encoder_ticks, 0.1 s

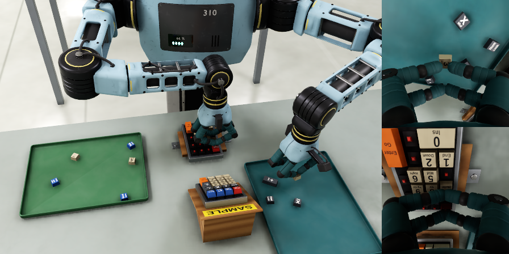R joints 87 10 -95 112 81 -86 2, 326 53 25, 8 2 -100, -19 98 0, 0, tips 19 -5 107, 19 5 106, -19 5 109, -19 -4 109. L joints 91 60 -95 111 -88 87 -13, 435 239 41, -6 -3 -100, 46 -89 0, 6, tips 19 10 109, 19 -11 109, -19 -7 107, -19 6 107. Torso joints 656. Base. Camera 1044 -2 781, -72 -1 -70, -1 100 0
3039,2157,970,3322,2965,1066,2068,0,19,-5,107,19,5,106,-19,5,109,-19,-4,109,3083,2736,967,3311,1052,3033,1906,6,19,10,109,19,-11,109,-19,-7,107,-19,6,107,656,0,0,2048

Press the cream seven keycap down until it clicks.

3055,2200,985,3361,2978,1057,2028,0,19,4,100,19,-9,94,-19,-12,94,-19,12,94,3087,2693,976,3400,1059,3027,2210,0,19,7,108,19,-6,106,-19,-5,106,-19,5,106,656,0,0,2048
